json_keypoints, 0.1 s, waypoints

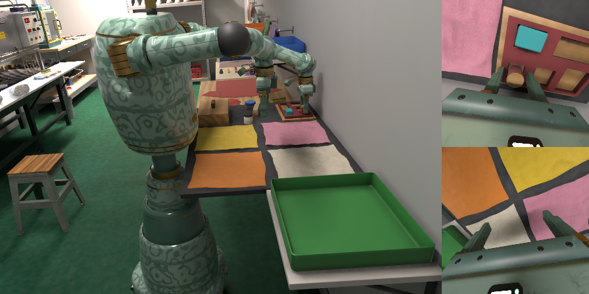R 411 19 170, 0 0 -100, 0 100 0, 110. L 565 376 44, 0 0 -100, -20 98 0, 48. Base. Camera 503 -1197 583, -19 89 -42, 98 18 -7
{"right": {"points": [411.1, 19.2, 289.8, 410.9, -45.8, 169.8, 410.9, 84.2, 169.8]}, "left": {"points": [565.0, 376.2, 163.9, 558.0, 409.2, 43.9, 571.4, 342.6, 44.0]}, "base": [0.0, 0.0, 0.000]}

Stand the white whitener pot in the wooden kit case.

{"right": {"points": [410.7, 19.2, 289.6, 410.7, -45.8, 169.6, 410.7, 84.2, 169.6]}, "left": {"points": [564.9, 376.2, 178.9, 558.3, 409.2, 58.8, 571.1, 342.5, 59.0]}}
